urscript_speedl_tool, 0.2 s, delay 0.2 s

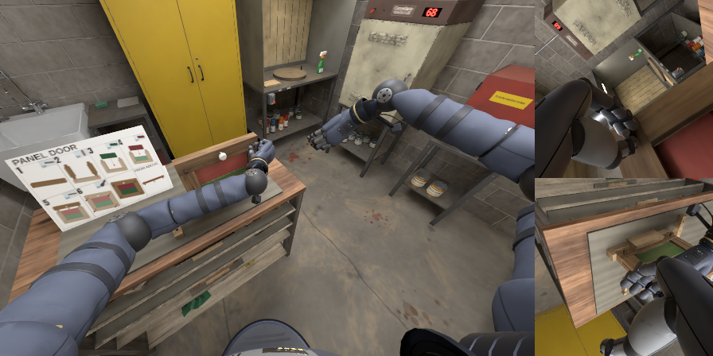R 196 345 545, -24 51 83, -59 60 -54, 69, tips 15 5 125, 21 89 125, 4 88 125, -13 89 122, -27 91 109. L -49 401 547, -52 10 85, -85 -9 -52, 6, tips 15 -35 124, 24 -54 125, 7 -56 125, -10 -43 56, -22 -42 51. Base. Head -5 46. Camera 671, 0 72 70, 100 0 0

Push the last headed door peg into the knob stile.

speedl(in_tool([0.000, 0.000, 0.000, 0.00, 0.00, 0.00]), a=5) # right
rq_move(74) # right
set_thumb([0.000, 0.000, 0.000]) # right
set_index([0.000, 0.000, 0.000]) # right
set_middle([0.000, 0.000, 0.000]) # right
set_ring([0.000, 0.000, 0.000]) # right
set_little([0.000, 0.000, 0.000]) # right
speedl(in_tool([0.002, -0.001, 0.001, 0.00, 0.00, 0.00]), a=5) # left
rq_move(255) # left
set_thumb([0.001, 0.011, 0.000]) # left
set_index([0.000, 0.000, 0.000]) # left
set_middle([-0.002, -0.007, 0.002]) # left
set_ring([0.000, 0.000, 0.000]) # left
set_little([0.000, 0.000, 0.000]) # left
set_base([0.000, 0.000, 0.00])
set_head([0.00, 0.00])
